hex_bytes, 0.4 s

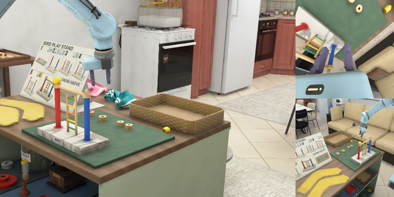R -134 328 1386, 7 98 20, 97 -11 20, 42. Camera 1311, 1 27 96, 100 -3 0

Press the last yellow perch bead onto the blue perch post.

7B5B87AFA6FD8DFC4E6B6
